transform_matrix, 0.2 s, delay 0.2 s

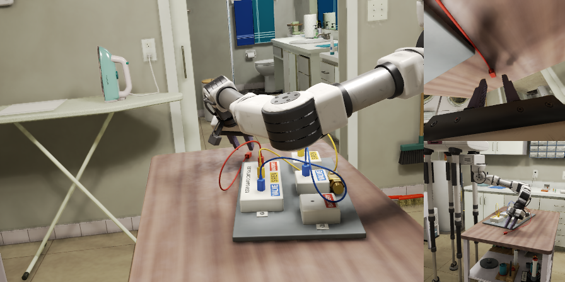R 611 -376 44, -29 -52 -80, 87 -49 1, 33. Base. Camera 762 861 420, -5 -96 -27, -99 8 -9
matrix: 0.397 0.871 -0.289 0.611 0.698 -0.491 -0.522 -0.376 -0.596 0.005 -0.803 0.044; gripper: 0.033
base: 0.000 0.000 0.000

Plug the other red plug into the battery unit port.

matrix: 0.361 0.890 -0.277 0.602 0.700 -0.455 -0.550 -0.387 -0.616 0.004 -0.788 0.017
